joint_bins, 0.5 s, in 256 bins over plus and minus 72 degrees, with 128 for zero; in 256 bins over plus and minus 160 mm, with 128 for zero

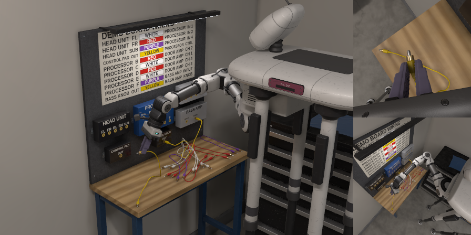R joints 36 101 -94 123 89 -57 21, 640 263 203, 15 40 -90, 93 -37 0, 11. Torso joints 670. Camera -781 1483 1117, 65 -66 -38, -71 -71 0

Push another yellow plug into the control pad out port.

111 128 116 116 99 112 215 0 128
